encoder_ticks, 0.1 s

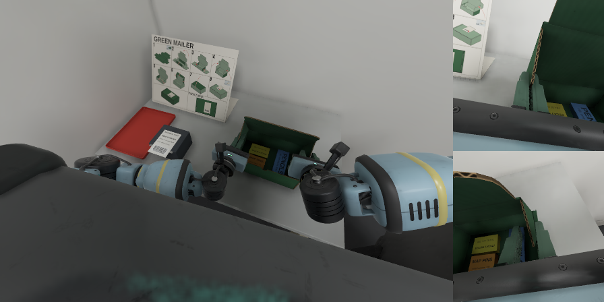R joints 115 30 -126 131 15 -91 123, 485 -144 145, 86 -7 -51, -8 -100 1, 22. L joints 61 32 -84 112 -45 -71 91, 524 73 119, 99 -15 -4, -16 -99 -3, 2. Torso joints 459. Base. Head 16 55. Camera 151 20 564, 55 16 -82, 28 -96 0
3352,2384,614,3533,2221,1011,3444,22,2739,2407,1089,3317,1535,1245,3087,2,459,0,0,2048,2231,2673

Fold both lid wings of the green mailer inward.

3403,2427,628,3614,2265,1027,3389,62,2741,2403,1090,3315,1536,1239,3080,0,458,0,0,2048,2230,2673
